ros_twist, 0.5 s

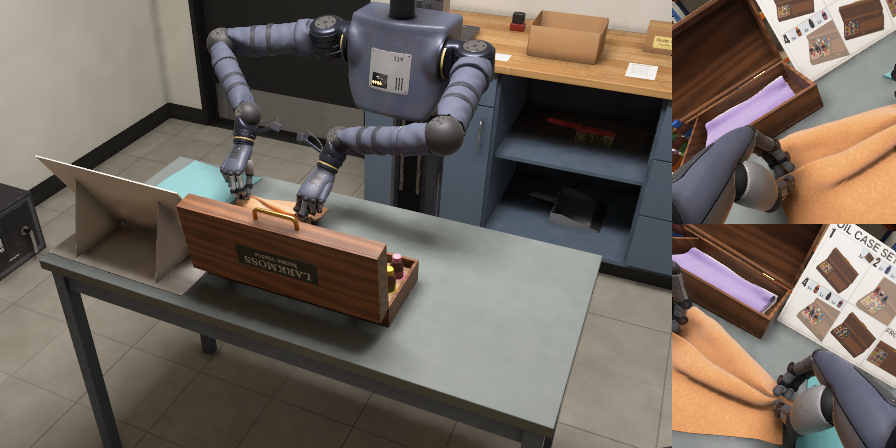R 477 -262 842, 3 18 -98, 100 5 4, 2, tips 16 41 122, 24 58 124, 7 58 124, -10 43 56, -22 42 51. L 482 -68 833, 4 -17 -98, -100 -2 -3, 1, tips 16 -41 122, 23 -58 124, 6 -57 124, -10 -43 56, -22 -42 51. Base. Camera 1839 814 1885, -72 -42 -56, -49 87 -1

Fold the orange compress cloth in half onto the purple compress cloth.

right_twist: {linear: {x: 0.001, y: 0.001, z: 0.021}, angular: {x: 0.00, y: 0.01, z: -0.07}}
right_gripper: {position: 0.000}
right_thumb: {thumb_x: 0.000, thumb_y: 0.000, thumb_z: 0.000}
right_index: {index_x: 0.000, index_y: 0.000, index_z: 0.000}
right_middle: {middle_x: 0.000, middle_y: 0.000, middle_z: 0.000}
right_ring: {ring_x: 0.000, ring_y: 0.000, ring_z: 0.000}
right_little: {little_x: 0.000, little_y: 0.000, little_z: 0.000}
left_twist: {linear: {x: 0.000, y: -0.001, z: 0.029}, angular: {x: 0.00, y: 0.00, z: -0.03}}
left_gripper: {position: 0.000}
left_thumb: {thumb_x: 0.000, thumb_y: 0.000, thumb_z: 0.000}
left_index: {index_x: 0.000, index_y: 0.000, index_z: 0.000}
left_middle: {middle_x: 0.000, middle_y: 0.000, middle_z: 0.000}
left_ring: {ring_x: 0.000, ring_y: 0.000, ring_z: 0.000}
left_little: {little_x: 0.000, little_y: 0.000, little_z: 0.000}
cmd_vel: {linear: {x: 0.000, y: 0.000}, angular: {z: 0.000}}
